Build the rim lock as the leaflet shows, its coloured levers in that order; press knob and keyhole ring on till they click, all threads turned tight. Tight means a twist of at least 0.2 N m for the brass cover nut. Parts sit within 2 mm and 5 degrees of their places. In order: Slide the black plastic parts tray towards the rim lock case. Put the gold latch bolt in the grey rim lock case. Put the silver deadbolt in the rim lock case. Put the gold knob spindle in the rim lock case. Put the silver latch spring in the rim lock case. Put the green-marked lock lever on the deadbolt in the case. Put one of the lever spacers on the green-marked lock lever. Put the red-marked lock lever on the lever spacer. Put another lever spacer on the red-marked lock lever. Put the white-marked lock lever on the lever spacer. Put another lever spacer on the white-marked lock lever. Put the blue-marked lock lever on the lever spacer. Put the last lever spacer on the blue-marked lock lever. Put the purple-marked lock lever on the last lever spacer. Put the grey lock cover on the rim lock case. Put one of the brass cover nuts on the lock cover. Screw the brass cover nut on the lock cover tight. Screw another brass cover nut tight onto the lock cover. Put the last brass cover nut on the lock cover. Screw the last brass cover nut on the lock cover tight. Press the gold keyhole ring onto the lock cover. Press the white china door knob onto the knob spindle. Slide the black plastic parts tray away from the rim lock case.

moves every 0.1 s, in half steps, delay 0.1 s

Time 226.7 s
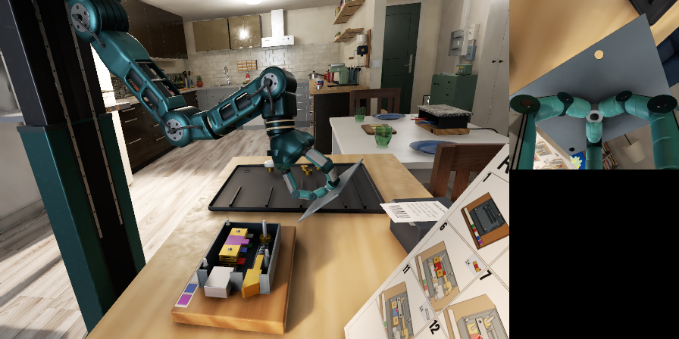C519 R536563383562570464571431489012t500487636i513507636m487507636e455532429

R498490459524568484500
R491490463525568485500
R485490469525568485500
R478490471525568485500
R473490474527568487500
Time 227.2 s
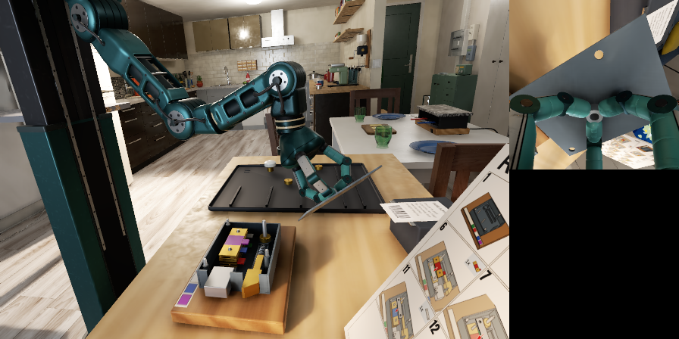C519 R533561373543573446537432437012t500487636i513507636m487507636e459527423

R467490477529568487500
R461492479531568488500
R456492482530566490500
R450492488531566491500
R445492491531568491500i475487476m525487474
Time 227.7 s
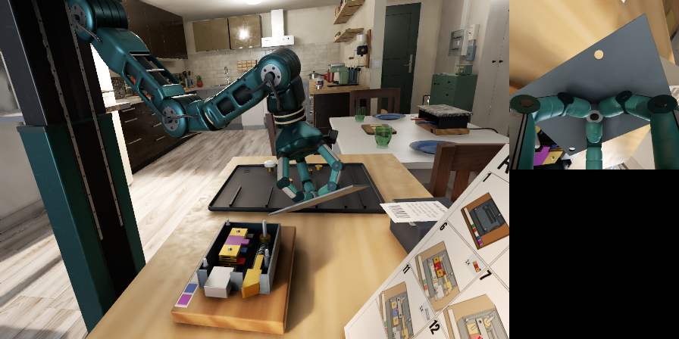C519 R521560368516585449482452414012t500487636i513507636m487507636e457525417

R440494493532568492500
R435498495534566494500
R431502497535564492500
R429506498534564491500
R429510498532564492500
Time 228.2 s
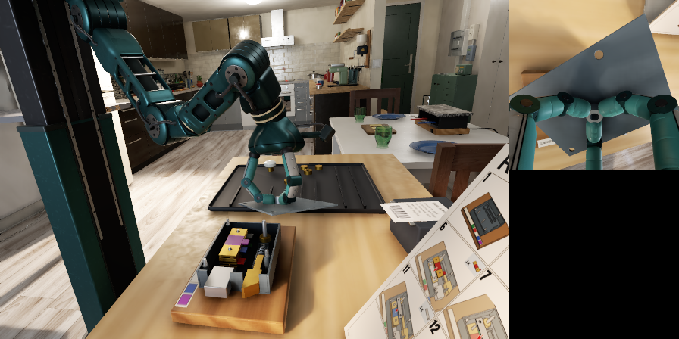C519 R504561367499597474430480431012t500487636i513507636m487507636e448529412

R435514501531558494500
R443518501527552492500
R452518501521542493500
R463516501517532494500
R480510500508516497500
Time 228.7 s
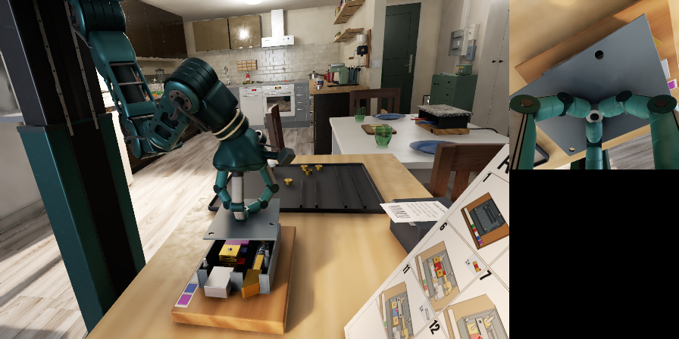C519 R490566368499600498406498465012t500487636i513507636m487507636e437535411

R494502500i475487476m525487474
R500496500499500501500i475487476m525487474
Rt500517487i475487476m525487474
R501498499i475487476m525487474
R500500489i475487476m525487474
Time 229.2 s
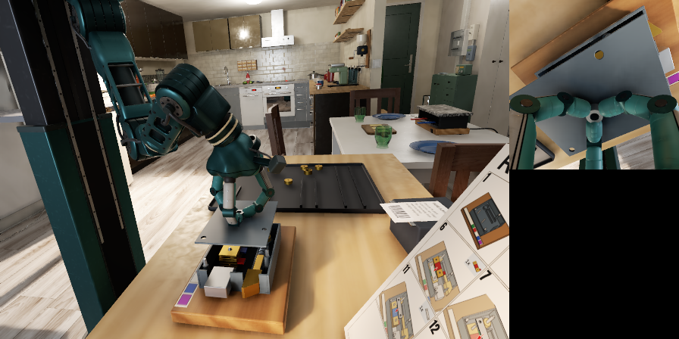C519 R489567368499600499406498467012t500487636i513507636m487507636e436535411

R501504479i475487476m525487474
R501506476500502500500i475487476m525487474
R501508482i475487476m525487474
R500512492i475487476m525487474
R499512499i475487476m525487474
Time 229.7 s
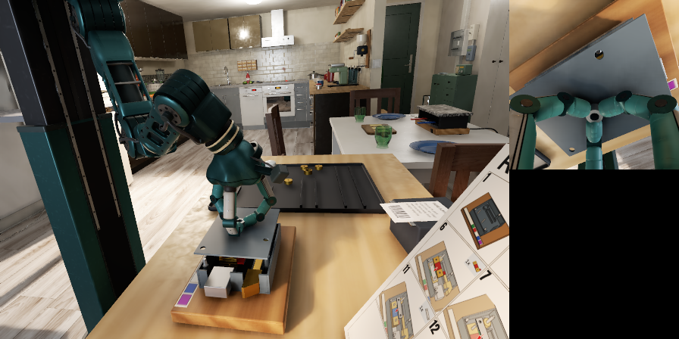C519 R489570363498600499405498468012t500487636i513507636m487507636e437533409

R499512501i475487476m525487474
R500512500i475487476m525487474
R500512500i475487476m525487474
R499510501i475487476m525487474
R499508501i475487476m525487474
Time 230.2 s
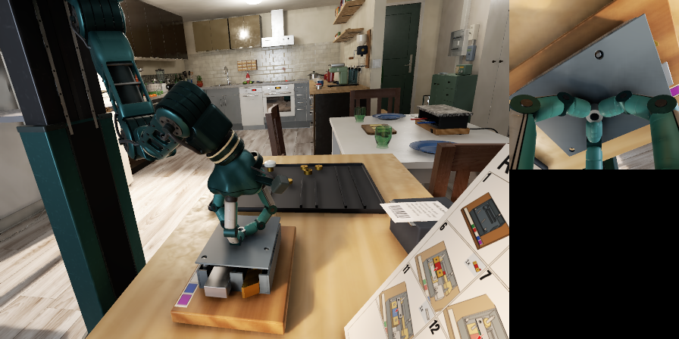C519 R489573363498600499405498468012t500487636i513507636m487507636e436534410

R499508501i475487476m525487474
R500506500i475487476m525487474
R500506500i475488476m526487473
R500504500i475488476m526487473
R499504501t500513491i480490483m521489481
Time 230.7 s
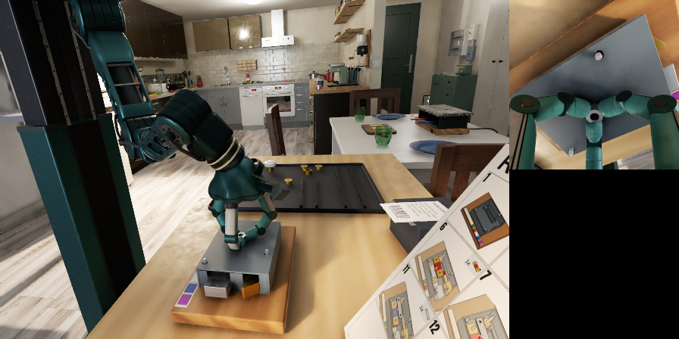C519 R489576363498600499405498468012t500487636i513507636m487507636e436535410

Rt500505497i492496495m508496494
Rt500499500i500500501m500500501
Rt500498500i501501500m499501500
Rt500498500i502501500m498501500
Rt500498500m498501500
Rt500494500i505503500m495503500
Rt500491501i507504500m493504500
Rt500491500m492504500
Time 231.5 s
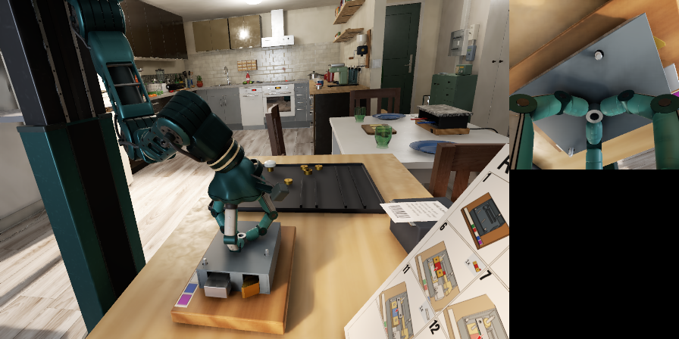C519 R489576363498600499405498468025t500479636i518510636m482510636e436535410

Ri502501500m496503500
Rt500496500m499500500
R501488499t500498501m501499500
R500472500t500500501m501500500
R501450499t500505499i496498498m503498498
